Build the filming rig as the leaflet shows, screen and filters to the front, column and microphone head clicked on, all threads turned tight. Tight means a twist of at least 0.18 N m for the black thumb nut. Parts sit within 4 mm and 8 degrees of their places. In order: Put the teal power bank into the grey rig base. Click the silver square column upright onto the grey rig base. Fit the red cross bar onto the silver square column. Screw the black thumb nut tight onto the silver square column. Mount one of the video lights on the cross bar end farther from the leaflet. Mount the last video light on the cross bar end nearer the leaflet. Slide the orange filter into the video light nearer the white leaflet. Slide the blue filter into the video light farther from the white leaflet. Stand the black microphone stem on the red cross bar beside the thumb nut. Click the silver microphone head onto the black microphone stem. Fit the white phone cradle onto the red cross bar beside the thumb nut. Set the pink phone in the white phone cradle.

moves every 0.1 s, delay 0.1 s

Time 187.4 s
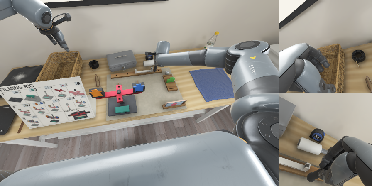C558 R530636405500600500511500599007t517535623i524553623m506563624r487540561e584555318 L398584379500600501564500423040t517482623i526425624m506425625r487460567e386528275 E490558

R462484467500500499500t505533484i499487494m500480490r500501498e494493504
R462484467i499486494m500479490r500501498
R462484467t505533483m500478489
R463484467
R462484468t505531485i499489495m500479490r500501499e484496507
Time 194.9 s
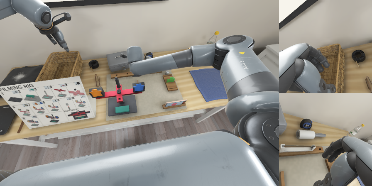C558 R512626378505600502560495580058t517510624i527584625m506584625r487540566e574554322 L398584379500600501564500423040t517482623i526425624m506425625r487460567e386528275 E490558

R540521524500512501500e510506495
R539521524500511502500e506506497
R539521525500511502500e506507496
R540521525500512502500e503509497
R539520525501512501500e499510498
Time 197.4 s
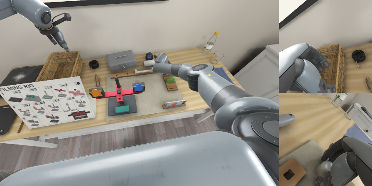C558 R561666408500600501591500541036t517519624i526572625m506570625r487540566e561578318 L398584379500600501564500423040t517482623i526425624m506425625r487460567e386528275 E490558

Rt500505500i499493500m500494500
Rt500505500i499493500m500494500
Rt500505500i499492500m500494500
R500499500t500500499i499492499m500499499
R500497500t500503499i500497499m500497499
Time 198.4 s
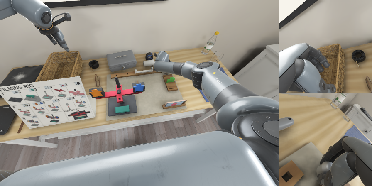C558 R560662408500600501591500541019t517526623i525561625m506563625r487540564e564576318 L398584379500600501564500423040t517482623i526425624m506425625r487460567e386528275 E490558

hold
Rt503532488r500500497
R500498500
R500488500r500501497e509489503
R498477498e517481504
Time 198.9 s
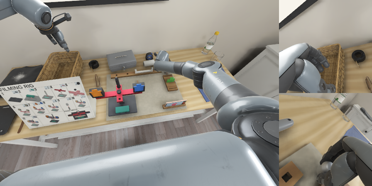C558 R560661408500600501591500541019t517526623i525561625m506563625r487541560e565575318 L398584379500600501564500423040t517482623i526425624m506425625r487460567e386528274 E490558

R488471491500499500500e522478502
R476469484500498500500t504534487i499482493m500482491r500501498
R467471479500497500500t504538484i498480492m500480490
R462475477499497500500t505542481i498478491m500478489r500501499
R461478476499497500500t506543479i498477490m500477488
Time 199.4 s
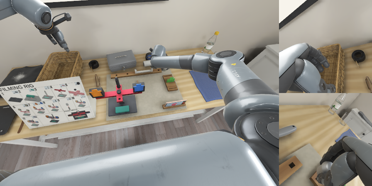C558 R549646401500600502590499544019t517526623i525561625m506563625r487542557e575565319 L398584379500600501564500423040t517482623i526425624m506425625r487460567e386528275 E490558

R460479476499497500500e499488503
R460480475499496500500t506543479
R460479475499496500500
R460479476499497500500
R460479476499497500500e487493505
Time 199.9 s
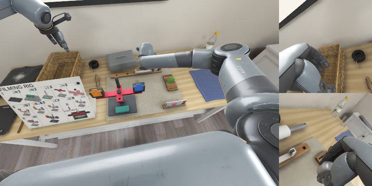C558 R527634387500600501587500550018t517527623i525561625m506563625r486543557e575559321 L398584379500600501564500423040t517482623i526425624m506425625r487460567e386528275 E490558

R460479476500497500500e486493505
R460480475500496500500e484495505
R461480475499496500500t505540481i498478490m500478488e482496505
R460479476499497500500t505536485i498480492m500479490e479495505
R460479476499497500500t504531488i499483493m500482491e476494505
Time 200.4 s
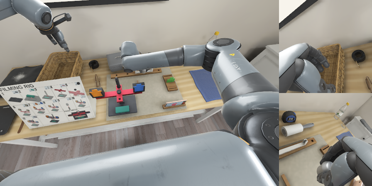C558 R505623374500600501583500556018t517527623i525561625m506563625r486543557e567556324 L398584379500600501564500423040t517482623i526425624m506425625r487460567e386528275 E490558

R460479476499496500500e474487505
R461479476500496500500e471474505
R461479475500496500500e467465504
R461479475499497501500t503534487i499482493m500481491e465463500 Le500499500
R461479476499497500500t504537484i498480491m500479489e465466496
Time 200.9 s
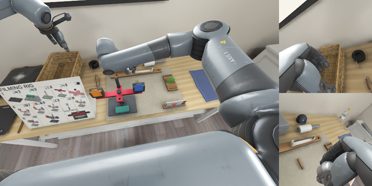C558 R483611360500600501579500561019t517527623i525561625m506563625r486543557e551546326 L398584379500600501564500423040t517482623i526425624m506425625r487460567e386528275 E490558

R463480477500497500500t505541481i498478490m500477488e465472494
R467484480500497500500m500478488e470481493
R478496487t504534487i499482493m500481491r500501499
R490509493t503531489i499483494m500482492
R497508498
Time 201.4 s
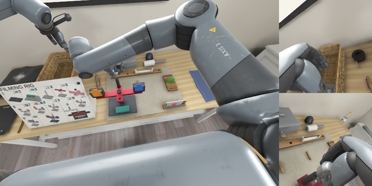C558 R467604351500600501576500565019t517527623i525561625m506563625r486543556e535534324 L398584379500600501564500423040t517482623i526425624m506425625r487460567e386528275 E490558

R500503500500499501500t503532488
hold
hold
hold
hold
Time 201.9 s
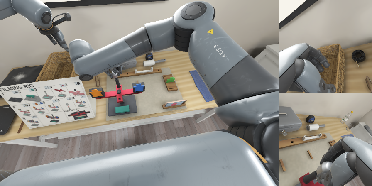C558 R466606350499600500576501565019t517526623i525561625m506563625r486543556e534535323 L398584379500600501564500423040t517482623i526425624m506425625r487460567e386528275 E490558

R501500500500500497500e493496498
R501500500501500494500e489494496
R500502500501500495500e489495496
R500506499e493495497
R500505501
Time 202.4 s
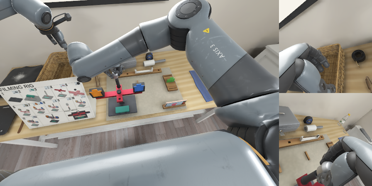C558 R466607350505600501576496565019t517526623i525561625m506563625r486543556e530533322 L398584379500600501564500423040t517482623i526425624m506425625r487460567e386528275 E490558

hold
R501501500
R501501499
R500501499
R500501500
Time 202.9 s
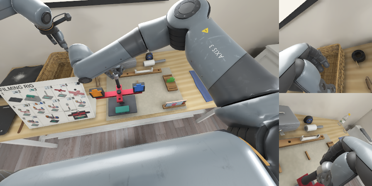C558 R466609350505600501576495565019t517526623i525561625m506563625r486543556e529533322 L398584379500600501564500423040t517482623i526425624m506425625r487460567e386528274 E490558

R500501500
R500502500
R500502500
R500502500
hold
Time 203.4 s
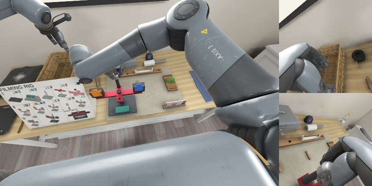C558 R466610350505600501576495565019t517526623i525561625m506563625r486543556e529533322 L398584379500600501564500423040t517482623i526425624m506425625r487460567e386528275 E490558

hold
R500502499501500501500t504538484i498480491m500479489r500499501
R500504500t505541481i498478490m500477488
R500505500t506543480i498477490m500476487
R500506500
R500508500
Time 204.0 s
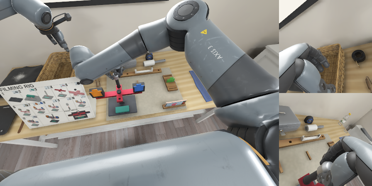C558 R466610350504600502576495565018t517526623i525560625m506563625r486543557e529534322 L398584379500600501564501423040t517482623i526425624m506425625r487460567e386528275 E490558

R501510500
R500510500500500500500
R500511499
R500512499
R500514500t506543479m500477488
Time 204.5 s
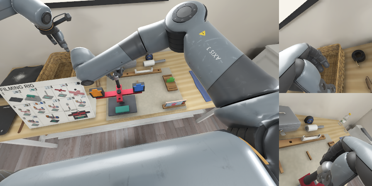C558 R466611351504600503576495565018t517527623i525560625m506563625r486543557e529535323 L398584379500600501564501423040t517482623i526425624m506425625r487460567e386528275 E490558

R500514500
R500514499
hold
R501513500
R501509500
R500502500
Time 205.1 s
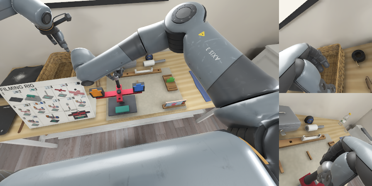C558 R466612351504600503576495565018t517527623i525560625m506563625r486543557e529535323 L398584379500600501564501423040t517482623i526425624m506425625r487460567e386528275 E490558

R500501500
hold
R501501499
hold
R500501500
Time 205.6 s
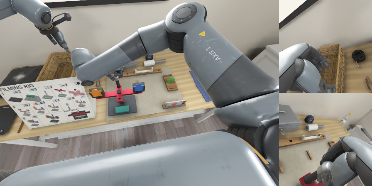C558 R466612350504600503576495565018t517527623i525560625m506563625r486543557e529535322 L398584379500600501564500423040t517482623i526425624m506425625r487460567e386528275 E490558

hold
R500499500
R500497500
R500496500t505541481i498478490m500478489
Rt504534486i499482492m500482491r500501499
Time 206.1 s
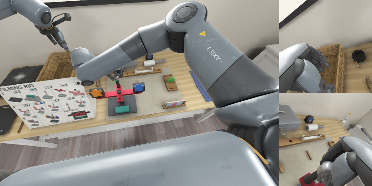C558 R466612350504600502576495565018t517527623i525560625m506563625r486543557e529535322 L398584379500600501564500423040t517482623i526425624m506425625r487460567e386528274 E490558

R500498500t504532488i499483493m500483492
hold
hold
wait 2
R500501499
R500503499
